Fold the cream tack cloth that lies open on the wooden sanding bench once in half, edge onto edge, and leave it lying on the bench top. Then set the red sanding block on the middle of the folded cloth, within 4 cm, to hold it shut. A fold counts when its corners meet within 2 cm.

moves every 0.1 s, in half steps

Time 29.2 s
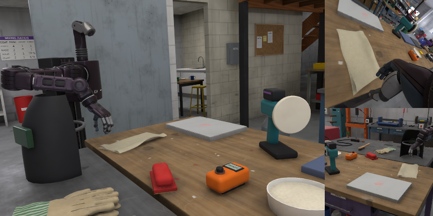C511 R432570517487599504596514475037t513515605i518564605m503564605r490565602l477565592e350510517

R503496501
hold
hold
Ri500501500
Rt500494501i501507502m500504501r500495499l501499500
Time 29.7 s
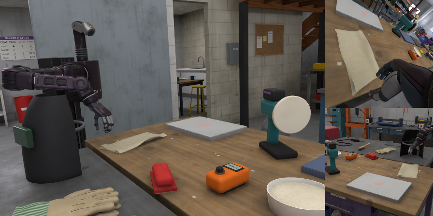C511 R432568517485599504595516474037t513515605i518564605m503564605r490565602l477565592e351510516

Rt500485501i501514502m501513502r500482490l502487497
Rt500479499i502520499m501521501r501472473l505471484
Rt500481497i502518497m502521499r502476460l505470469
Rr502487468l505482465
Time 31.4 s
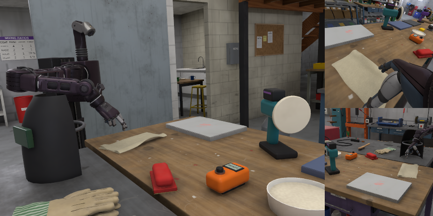C511 R446566526506584554583525451081t513489603i520590604m505589605r492534556l482533550e357512514

R592454512596572488500
R600446495604578490500
R605440473611584493500
R607436449619590495500
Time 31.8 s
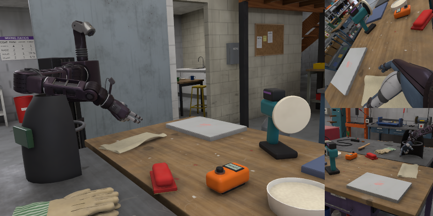C511 R466554526548531582556560443081t513489603i520590604m505589605r492534556l482533550e365514511

R606438424624592497500
R598446400628594499500
R588456380633596498500
R574470368633596496500e557500493
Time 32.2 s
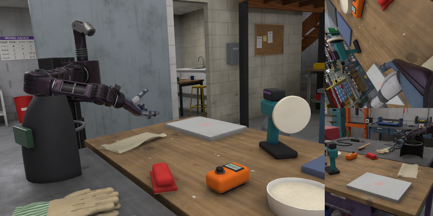C511 R487541506590474536532594486081t513489603i520590604m505589605r492534556l482533550e376516509

R556484362631594492500
R540500363630592491500
R522514372625590487500
R509522384619588484500
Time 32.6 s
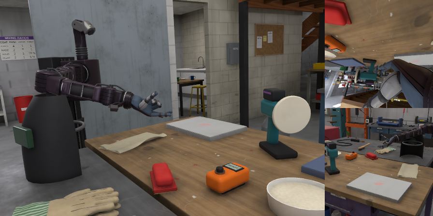C511 R496541476583475451548577543081t513489603i520590604m505589605r492534556l482533550e387515508

R499530402611584482500e549492503
R492532423601578481500e544496503
R488534442592572481500
R486526457581566479500
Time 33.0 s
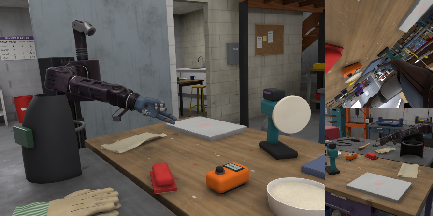C511 R494548459548512413579538549081t513489603i520590604m505589605r492534556l482533550e397513509

R487522471570560481500
R489520481560552482500
R492514491549542484500
R492510495537532487500
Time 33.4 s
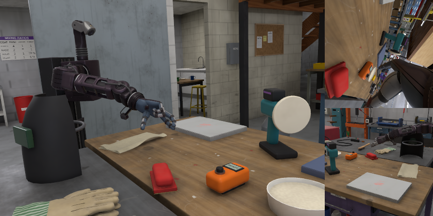C511 R491554452515552416597506522081t513489603i520590604m505589605r492534556l482533550e402513510

R495506499525522492500
R497502502514514496500
hold
hold
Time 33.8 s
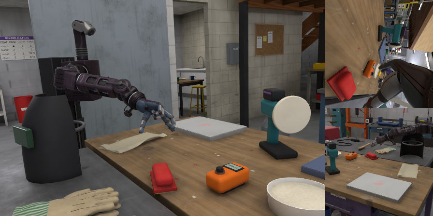C511 R490556452508562422599500511081t513489603i520590604m505589605r492534556l482533550e404513510

hold
hold
hold
R498498504
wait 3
R499502503
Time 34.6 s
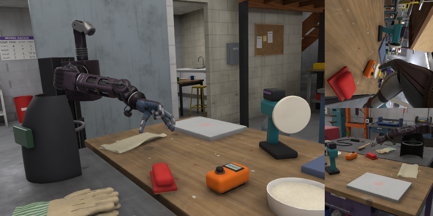C511 R490555452509562422599500511081t513489603i520590604m505589605r492534556l482533550e404513510

R499516503e500518500
R499534503e500536500
R498552504e500550500
R499554503e500552500
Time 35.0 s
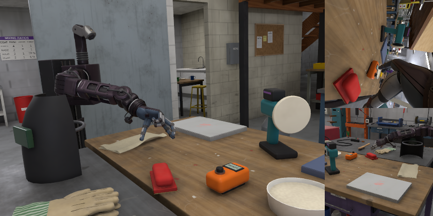C511 R490563452509562422599500511081t513489603i520590604m505589605r492534556l482533550e404519510

R499552503e500552500
R499548503e500550500
R498538504e497546499
R498522504e497534499
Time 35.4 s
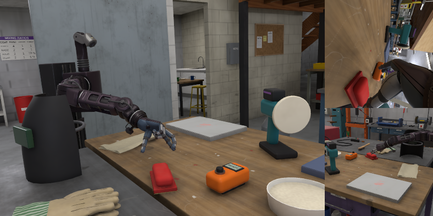C511 R490572452509562422599500511081t513489603i520590604m505589605r492534556l482533550e404529510

hold
R499498503
hold
hold
hold
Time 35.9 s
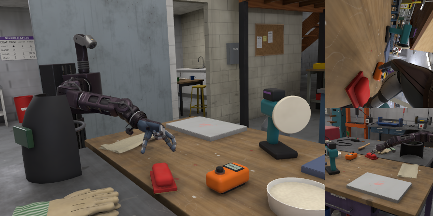C511 R490573452509562422599500511081t513489603i520590604m505589605r492534556l482533550e403531510

R501512486t500508501i500495501m500495500
R502524468499500498500
R505534459i500493501m500495500
R505534459496500498500t500505501i500497501
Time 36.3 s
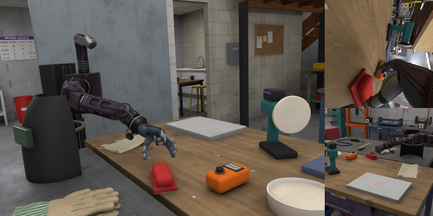C511 R490576448509561422599500511076t513496604i520585605m505585605r492534556l482533550e408533511

R504532465493500500500t500515501i499492501m500492500r500500498l500500498
R502528468490500499500t499500500i500499500m500497500r499500500l500500499
R503524475t500496499i500500499m500499500l500500501
R500522481r500500501l500500501
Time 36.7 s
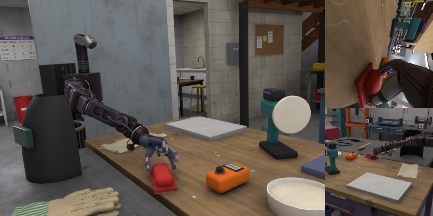C511 R491583440509558419599500511067t512501605i520580606m505580605r491534555l482533550e416539515

R499514491t500497500
R497506499
hold
hold
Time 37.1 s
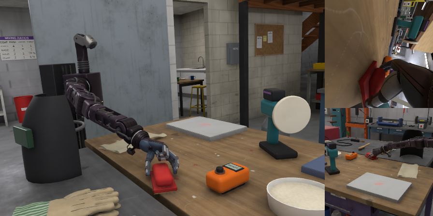C511 R491585438509558419599500511071t512498605i520581605m505581605r492534556l482533550e420542517

hold
hold
hold
R497496507
hold
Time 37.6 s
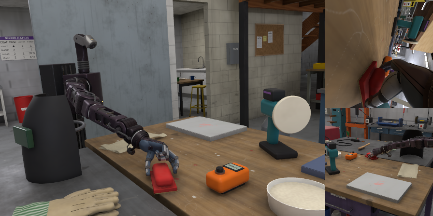C511 R491585438509558419599500511070t512498605i520581605m505581605r492534556l482533550e419542517

hold
hold
Rt500504500i500494500m500495500
R498498504
Ri500494500m500495500
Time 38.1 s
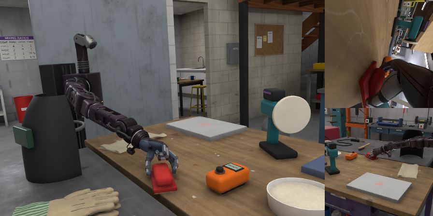C511 R491585438509558419599500511066t513500605i520578605m505578605r492534556l482533550e419542516

Rt500503500i500494500m500495500
Rt500503500i500494500m500495500
Rt500503500i500495500m500495500
Rt500503500i500495500m500495500
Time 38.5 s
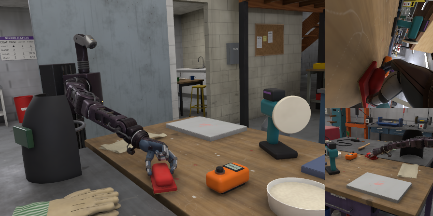C511 R491585438509558419599500511054t513504605i520570605m505571605r492534556l482533550e419542516

Rt500503500i500495500m500495500
Rt500504500i500495500m500495500
Rt500499500i501500500m500495500
Rm500495500
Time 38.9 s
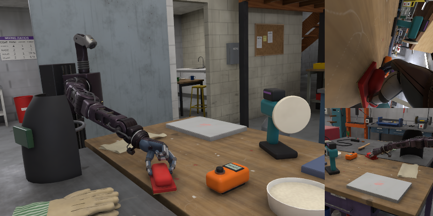C511 R491585438509558419599500511049t513505605i520567605m505566605r492534556l482533550e419542516

Rt500501500i500499500m500499500
Rt501517498i499492499m500494498r500500499l500500499
Rt502533494i499485498m500488496r500500497l500500498
Rt503542489i498480496m499482494l501500498
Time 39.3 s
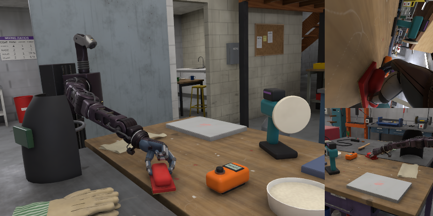C511 R491585438509558419599500511045t513508604i520567605m506564605r492534554l482533549e419542516

Rt503539489i498479495l501500498
Rt504540488i498475494m499479493r500500498l501501498
Rr500500498
Rt503535490i499477495m500481494r500500498l500500498
Rt503538488i499478494r500500498l500500498
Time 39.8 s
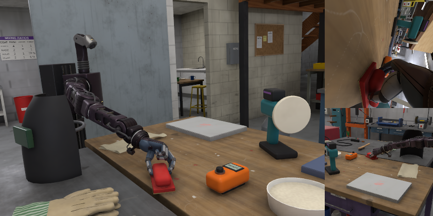C511 R491585438509558419599500511042t513509605i520565606m505562605r492534551l483534546e419542516

R499494505t504540487i498477494m500481493r500500498
R499486505r500500498l500500498e500484500
R498470504t503537489i498479494m499482493r500501498e501470502
R498452504t503530493i498482496m499485495l500501498e501456502
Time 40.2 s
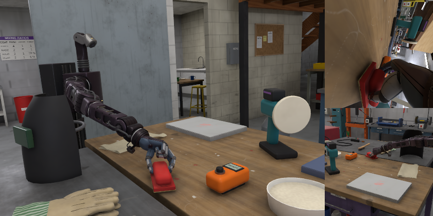C511 R491583438509558419599500511041t512510605i520565606m506563605r492534549l482533544e419539516

R497440507t503528494i498483496m499486495e495446496
R497438507t503532491i498481495m499484494r499501499e492444495
R496442505t503535491i498480495m499483494l500501500e493446497
R498448504t503538488i498478494m499481493e498454501
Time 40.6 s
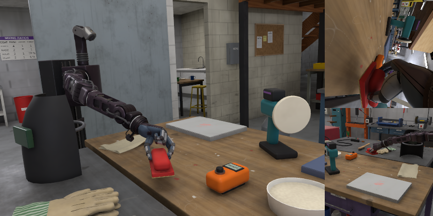C511 R491571438509558419599500511042t513509605i520565606m506563605r491535547l482535543e418528516

R498452504t503540487i498477493m499481492r500501499e500456500
R499456505e500458500
R497456507e497460499
R497454507e497460499
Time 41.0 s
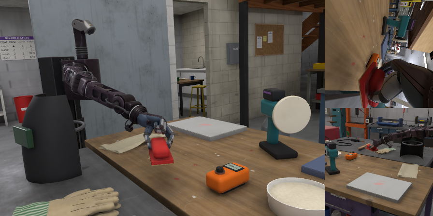C511 R491563438509558419599500511041t513510605i520565606m505562605r491536547l482535543e419520516

R496450505e497454499
R498450504e501454502
R498456504e501460502
R498470504e503472505
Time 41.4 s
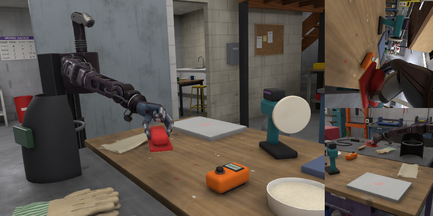C511 R491554438509558419599500511041t513510605i520565606m505562605r491536547l482535543e419511516

R497484507e502484503
Re500494500
hold
R498496504
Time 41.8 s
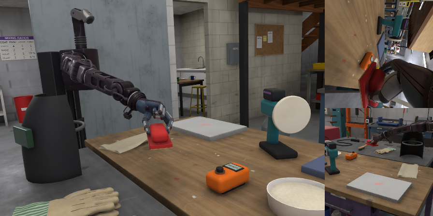C511 R491553438509558419599500511041t513510605i520565606m505562605r491536547l482535543e419509516

hold
hold
R498490515497500499500
R492494529498500501500
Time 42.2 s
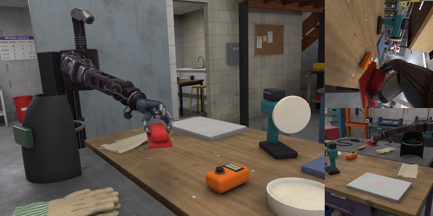C511 R491553438509558419599500511041t513510605i520565606m505562605r491536547l482535543e419508516

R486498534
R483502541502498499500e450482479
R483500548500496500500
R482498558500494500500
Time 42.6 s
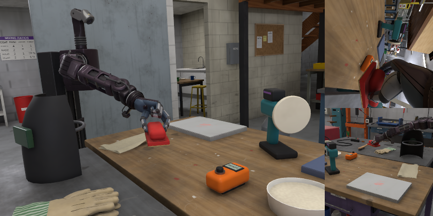C511 R489553446510558419599501513041t513510605i520565606m505562605r491536547l482535543e409503512

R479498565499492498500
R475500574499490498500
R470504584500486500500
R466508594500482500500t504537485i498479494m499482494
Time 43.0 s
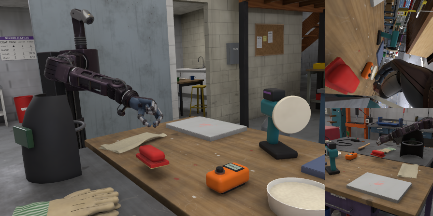C511 R484553459516557419598500519000t515540597i518547601m505547599r491536547l482535543e395504509

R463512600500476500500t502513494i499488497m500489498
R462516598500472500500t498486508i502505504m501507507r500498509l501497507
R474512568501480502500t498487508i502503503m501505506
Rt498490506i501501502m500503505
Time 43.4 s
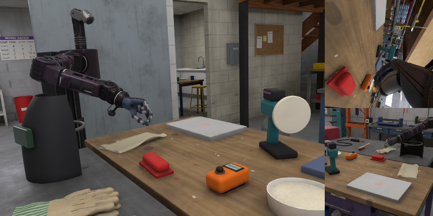C511 R478555477528557423594500534001t514534602i520550605m506546604r492534553l482533548e383503508

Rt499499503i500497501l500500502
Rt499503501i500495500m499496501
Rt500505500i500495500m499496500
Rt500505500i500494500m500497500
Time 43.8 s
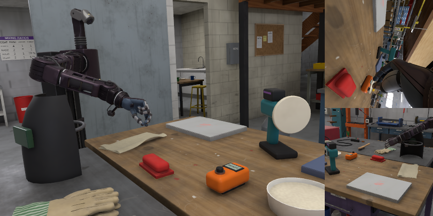C511 R478556477528557423594500534000t513534605i520546606m505543606r492534556l482532550e383503508

R499498503t500503499i500498500m500500499
Rt499488502i501513503m500509502
Rt499470502i501531502m501533503
Rt501462500i502542499m500541501
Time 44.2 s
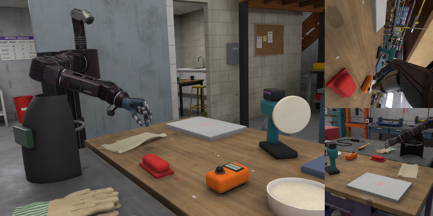C511 R478555477528557423594500534019t512524607i521556608m506554608r492534556l482532550e383503508

Rt501470497i500531496
Rt501479496i498516496
Rt500489497i498508497m500508497
Rm500505498
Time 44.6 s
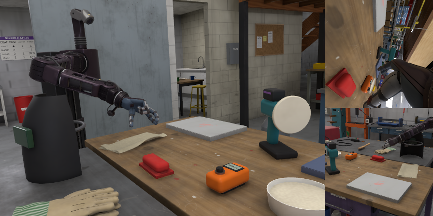C511 R478555477528557423594500534081t513491604i520584606m505586606r492534556l482532550e383503508

hold
R501506495500498500500t500508501i500498500m500496500
R506526468503488501500i501497500
R512546443507480503500i501498499m500495500
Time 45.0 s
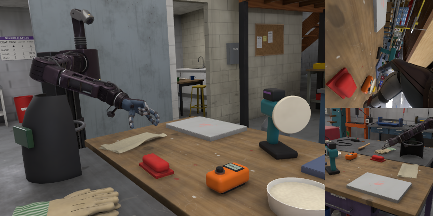C511 R479557475530558424593500537075t513496604i519581607m505586605r492534556l482532550e384504508

R516560434508478505500m500495500
R517564440507484503500m500496500
R520568448507490503500t500503500i500502499m500499500
R519570458508496505500t499500500i500499500m500499500
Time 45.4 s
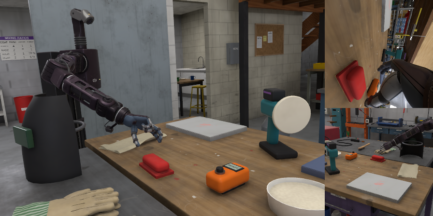C511 R482571462537563431588500548070t513499604i520582605m505581605r492534556l482532550e397507509

R516564469507498503500
R513556476504500502500t500499500
R508544483
R506530487
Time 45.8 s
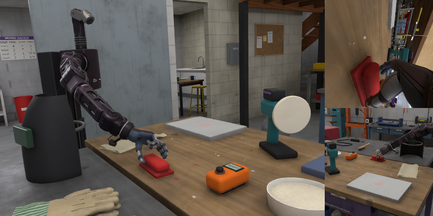C511 R485582457537566434587500549070t512498604i520581605m505581605r492534556l482532550e411517515

R501514495
hold
hold
hold
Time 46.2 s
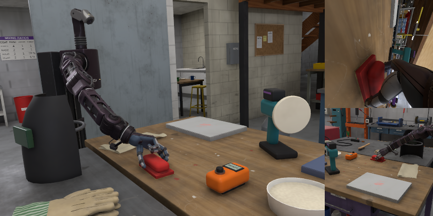C511 R486585456536566434588500548070t513498604i520581605m505581605r492534556l482532550e414521517

hold
hold
R499498503
hold
R499498503
